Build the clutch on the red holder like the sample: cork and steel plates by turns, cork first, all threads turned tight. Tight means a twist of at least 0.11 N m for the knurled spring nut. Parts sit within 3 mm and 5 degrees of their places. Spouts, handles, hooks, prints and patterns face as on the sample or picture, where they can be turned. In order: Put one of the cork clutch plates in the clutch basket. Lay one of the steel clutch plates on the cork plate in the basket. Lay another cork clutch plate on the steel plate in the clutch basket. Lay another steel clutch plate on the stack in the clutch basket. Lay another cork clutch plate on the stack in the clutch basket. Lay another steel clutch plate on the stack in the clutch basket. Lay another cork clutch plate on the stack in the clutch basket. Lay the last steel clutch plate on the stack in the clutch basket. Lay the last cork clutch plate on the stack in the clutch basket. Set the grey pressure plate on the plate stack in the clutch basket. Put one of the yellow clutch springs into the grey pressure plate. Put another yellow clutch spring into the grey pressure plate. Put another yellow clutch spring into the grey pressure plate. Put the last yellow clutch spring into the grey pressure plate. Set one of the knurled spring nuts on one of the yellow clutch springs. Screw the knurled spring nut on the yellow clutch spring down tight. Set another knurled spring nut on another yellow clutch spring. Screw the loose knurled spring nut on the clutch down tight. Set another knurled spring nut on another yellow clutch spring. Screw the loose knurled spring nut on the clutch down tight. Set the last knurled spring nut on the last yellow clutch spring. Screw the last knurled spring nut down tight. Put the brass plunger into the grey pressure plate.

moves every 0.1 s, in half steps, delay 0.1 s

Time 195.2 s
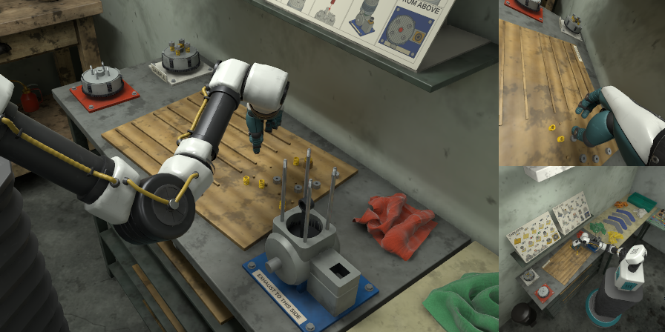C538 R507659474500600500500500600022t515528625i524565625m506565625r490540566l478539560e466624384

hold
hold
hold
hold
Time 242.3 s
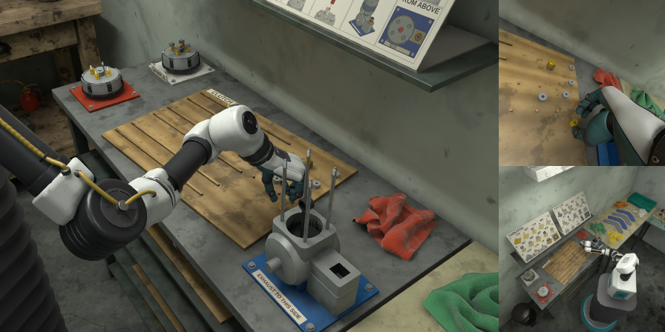C538 R520677452500600500597500523022t515528625i524565625m507566625r490540566l479539560e449624380

R497514503
R497506500
hold
hold
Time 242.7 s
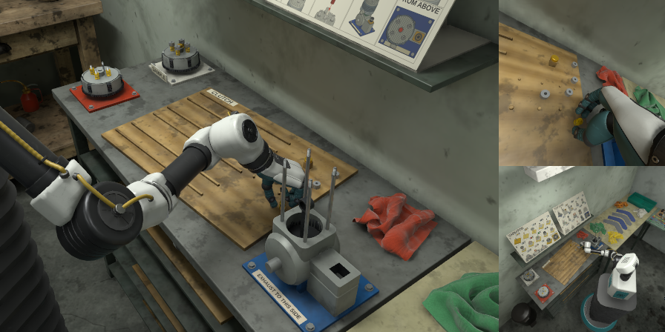C538 R520681453500600500597500523022t515528625i524565625m507566625r490540566l479539560e448627381

hold
Rt500506500i500496500m500495500
hold
Rt500506500m500495500
Rt500506500i500496500m500495500
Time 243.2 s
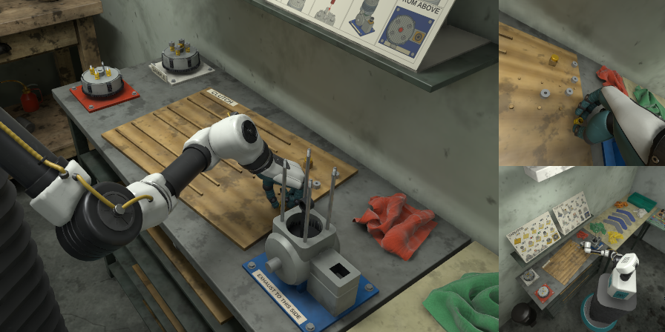C538 R520681452500600500597500523014t515533625i524562625m507561625r490540566l479539560e448627381

Rm500495500
Ri500496501
Ri500501500m500498499
Rt501507497i500499499m500497498r500500499l500500499
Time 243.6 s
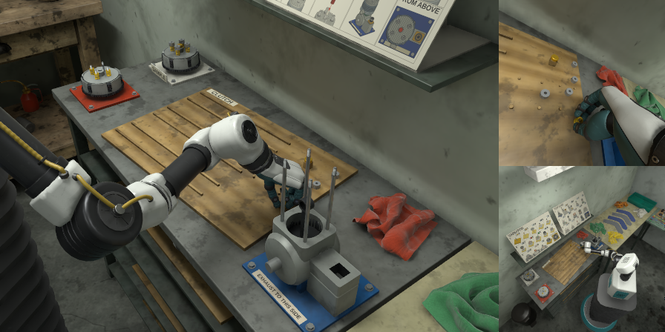C538 R520681452500600500597500523008t515535625i524558626m507558626r490540566l479539560e448627381

Rt501511496i499498498m499495497r500500497l501500497
Rt501511496i499497499
Ri499496499m499494497r500500497
Rt500507498r500500497l501500497
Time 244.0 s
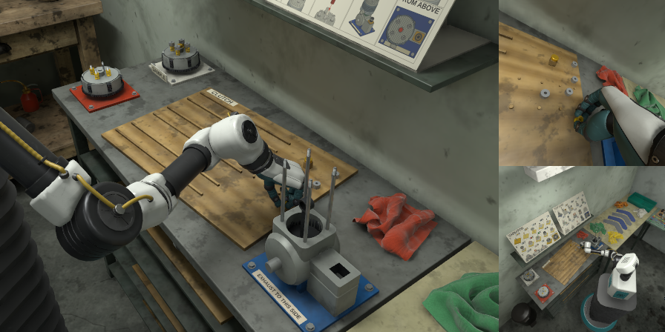C538 R520681452500600500597500523005t515539624i523559625m506558625r490540563l479539557e448627381

Rt500505498i500497499m500496498
Rr500500497
Rt500506498m500496499r500500497l500500498
R499484502
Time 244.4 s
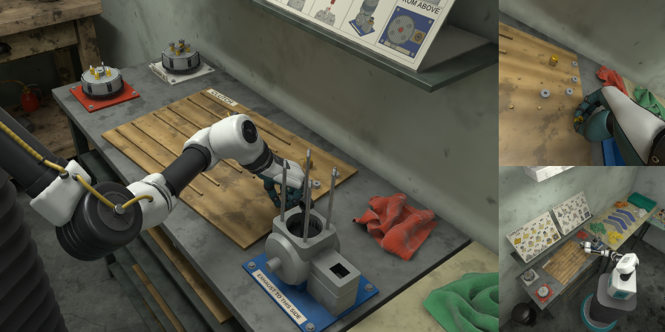C538 R520681452500600500597500523005t515538624i524558625m506558625r491540560l480539555e448627381

R499462502
R488438505500506500500r499501499l500501499
R468424509500514500500
R447418518500524500500
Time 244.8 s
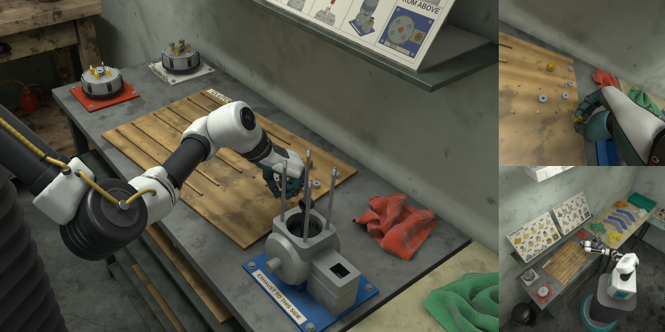C538 R519673453500600500598500520005t515538624i524558625m506558625r490540558l479540553e450624379

R437420525498530499500t500508498i499497499r500501499l500501499
R431436528500534500500t500509498m500495498
R431460528499534502500t500510497i499496499r500501499l500501499
R432480526499534502500r500501499l500501499
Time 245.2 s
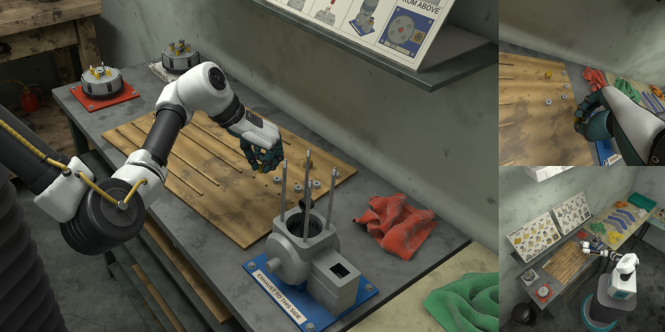C538 R506658458500600501600500499005t515538624i523558625m506558625r490541557l478541552e448627384

R438492526499530502500m500494497
R451498521500524500500i499495498r500501499
R465498513500516500500t500507498i499496499r500501499
R479498506500510500500t500506498i500497499m500496498
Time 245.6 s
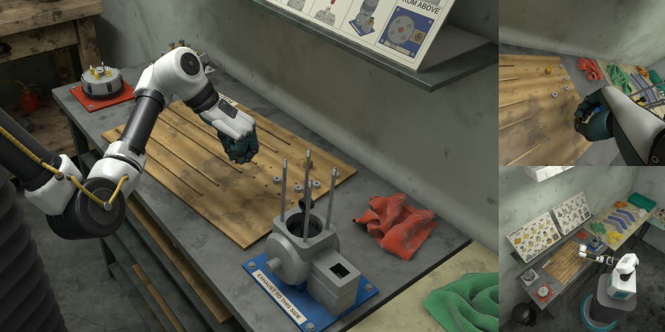C538 R495657462500600501598500479004t515538624i523558625m506558625r490542556l478542551e436637399

hold
hold
hold
hold
hold
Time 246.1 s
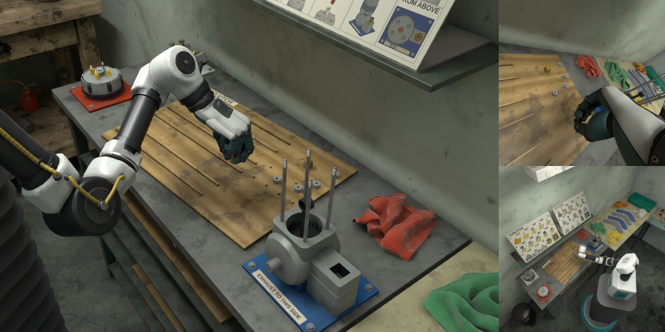C538 R494657462500600501597500477005t514538624i524557625m506558625r490543556l478542551e434638402

B503502506
B508507518
B514512532
R495498509497500500500 B519517544
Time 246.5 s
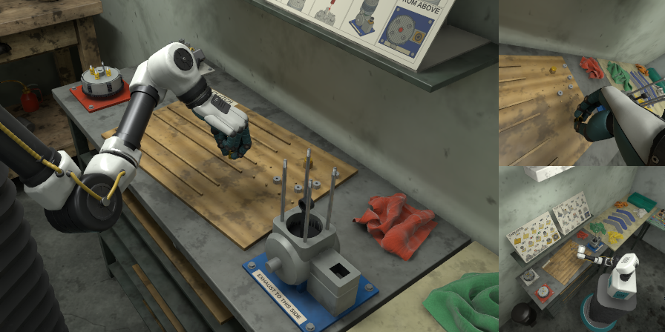C538 R491657468500600501598500480005t514538624i524557625m506558625r490543556l478542551e433638405

B524521555
B528526564
B531528570
B533531576
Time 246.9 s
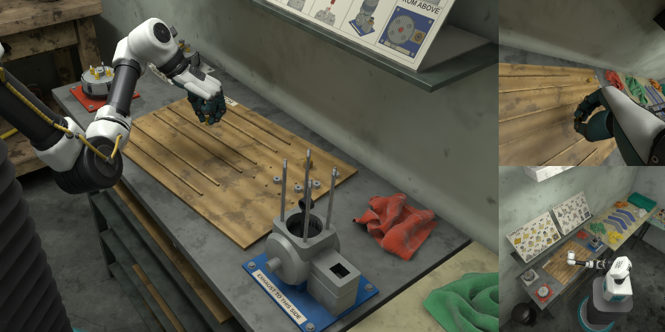C538 R471657510500600500600500499005t514538624i524557625m506558625r490543556l478542551e426638438

B534532579
B534532581
B533531579
B531530574
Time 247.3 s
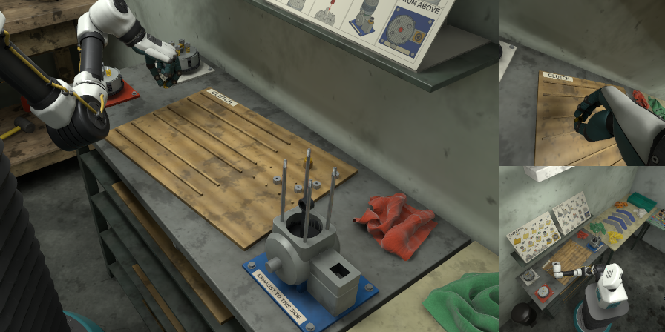C538 R442657548500600500598500519005t514538624i524557625m506558625r490543556l478542551e414638464

B530528569
B526524560
B522519550
B517515540
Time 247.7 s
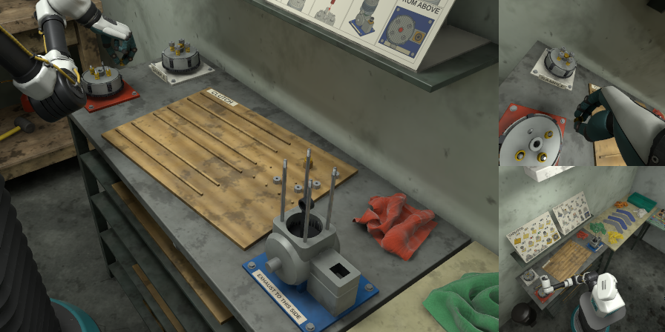C538 R405657580500600499592500539005t514538624i524557625m506558625r490543556l478542551e393638495

B512510527
B506505513
hold
hold
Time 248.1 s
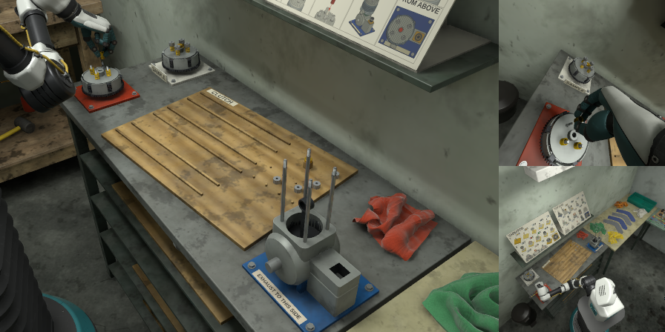C538 R395657587500600500590500543005t514538624i524557625m506558625r490543556l478542551e388638501

hold
hold
hold
R486504502
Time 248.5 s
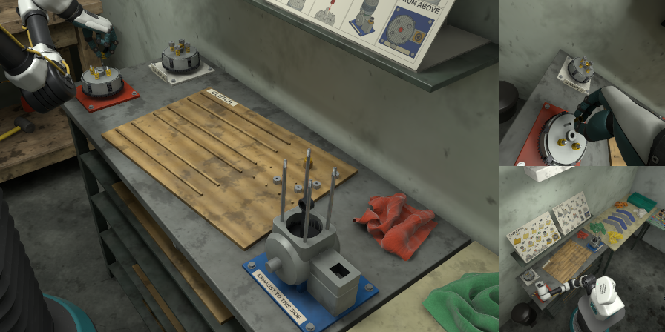C538 R396657586500600500590500543005t514538624i524557625m506558625r490543556l478542551e387638501

R482512503500498500500
R486514501
R496512499
R498512498
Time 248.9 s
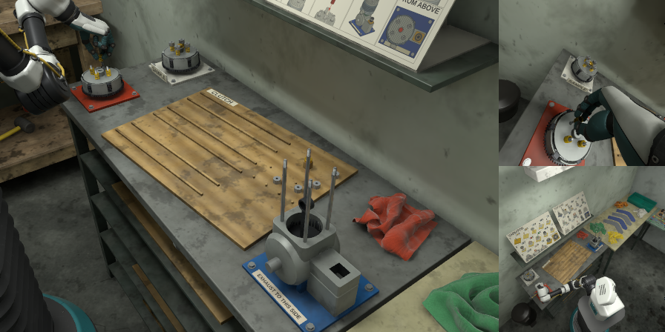C538 R393660587500600500590500544005t514538624i524557625m506558625r490543556l478542551e384640501

R498516498
R498522498
R498528498
R498524498
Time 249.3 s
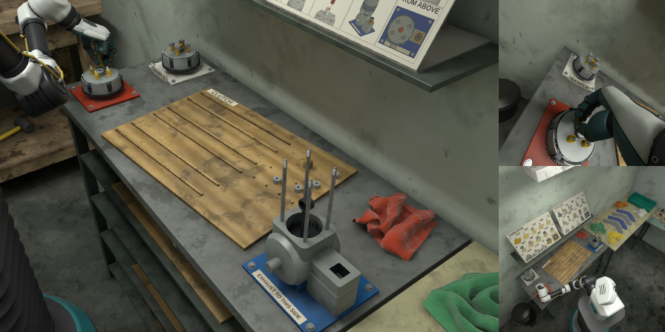C538 R393664587500600500590500544005t514538624i524557625m506558625r490543556l478542551e383640500

R498516498
hold
hold
hold
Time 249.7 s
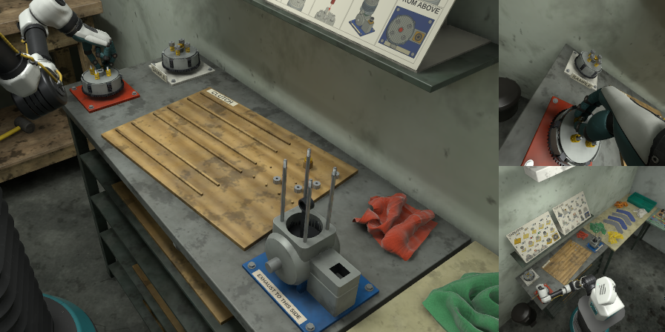C538 R393667586500600500590500544005t514538624i524557625m506558625r490543556l478542551e383641499

Rt501503499i499498499m500498499
Rt500499500i500499500m500499500
Rt500498500i500502500m500502500
Rt500496500i500505500m500504500
Rt500496500i500505500m500505500
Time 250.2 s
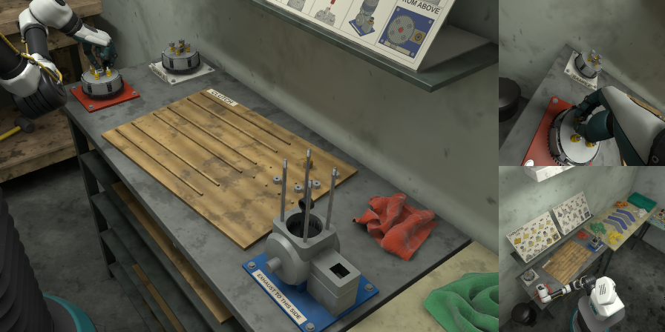C538 R393667586500600500590500544008t514536624i524558625m506559625r490543556l478542551e383641499

hold
Rt500497500i500501500r500500503l500499503
Rr500499504
Rt501498500r500498507l501498506
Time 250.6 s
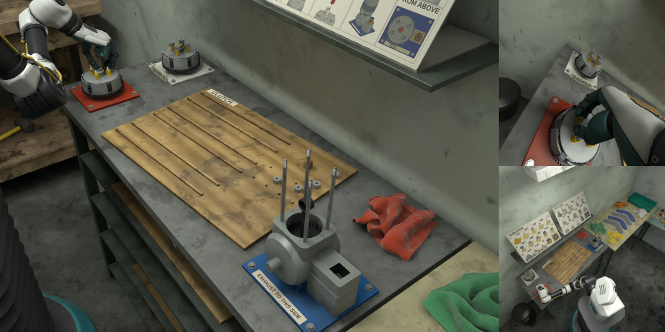C538 R393667586500600500590500544016t514532624i524563625m506564626r490543557l478541552e383641499

Ri500501501l500499503
Rr500500504l500500503
Rr500500502l500500502
R498492498r500500502
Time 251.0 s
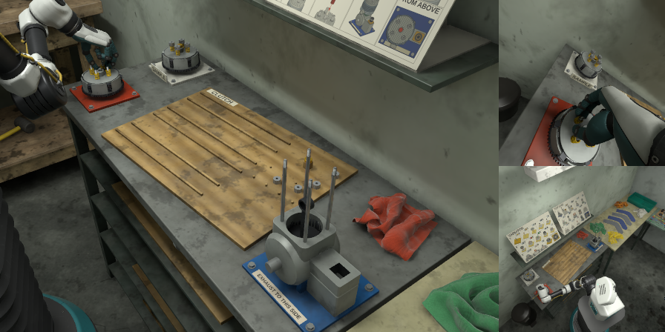C538 R393667586500600500590500544018t515531624i524564626m506564626r490541563l478540557e383641499

R498482498
R498470500r500500502l501500501
R498462500r500499501
R500464500
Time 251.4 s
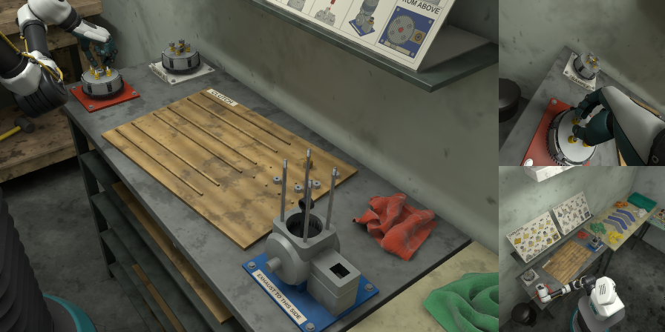C538 R393663587500600500590500544018t515531624i524564626m506564626r490541566l479540559e384640500

R500470498l500499501
R498480498
hold
hold
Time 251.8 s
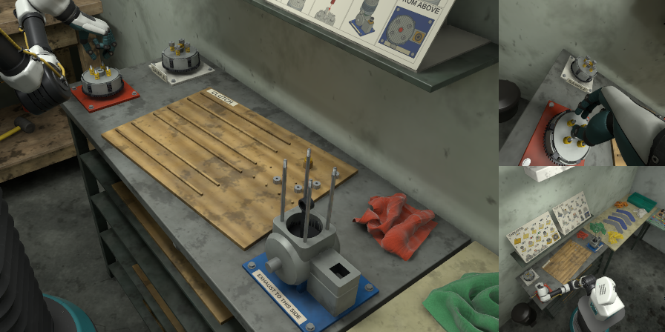C538 R393659587500600500590500544018t515531624i524564626m506564626r490540566l479539559e384639501

hold
B499499497
B497495488
B494489476
B490483463
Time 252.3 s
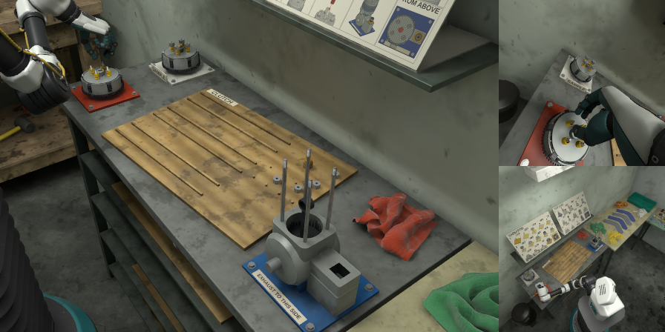C538 R397659585500600500591500542018t515531624i524564626m506564626r490540566l479539560e388639499

B487478451
B484474440
B481471432
B479468426
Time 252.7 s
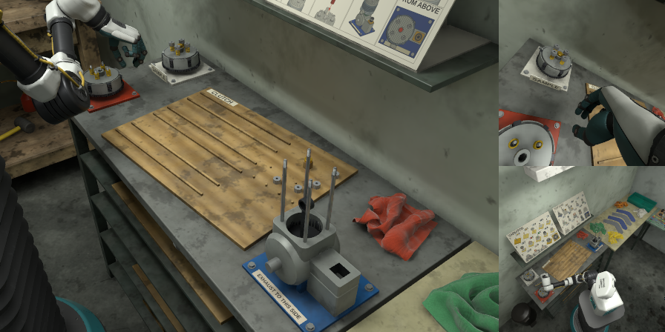C538 R427659568500600500596500528018t515531624i524564626m506564626r490540566l479539560e406639483

B478467422
B478466419
B478467421
B479468424
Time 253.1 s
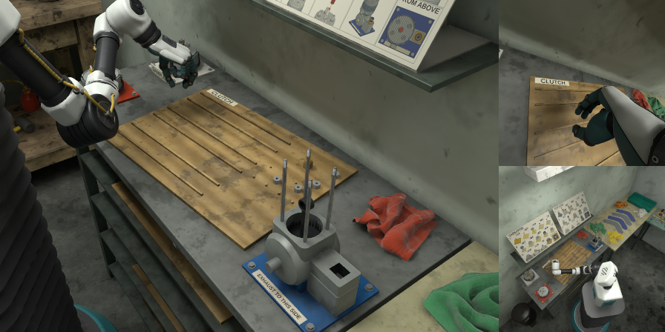C538 R460659540500600500600500509018t515531624i524564626m506564626r490540566l479539560e421639464

B480470429
B483473438
B486477447
B489482458
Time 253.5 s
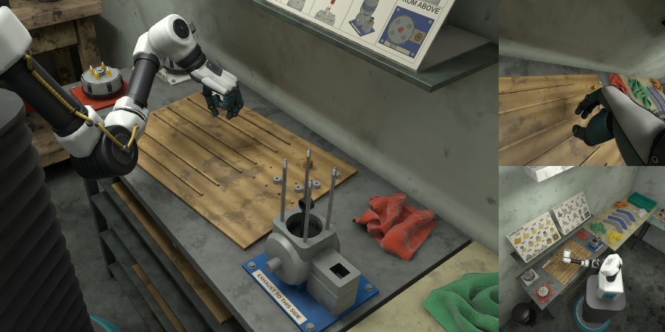C538 R488659504499600500599501488018t515531624i524564626m506564626r490540566l479539560e434639438

B493488471
R496496504499500499500 B496493484
hold
hold
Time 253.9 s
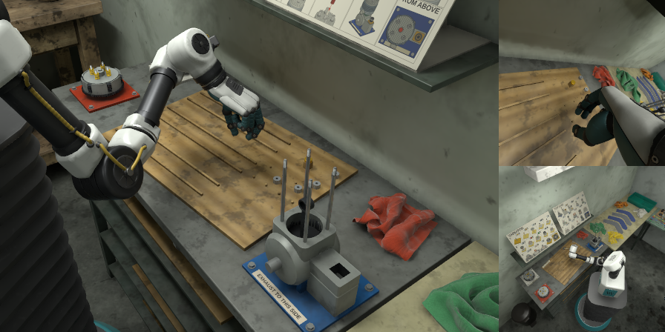C538 R498659486500600500598500479018t515531624i524564626m506564626r490540566l479539560e438640426

hold
hold
hold
R500498497
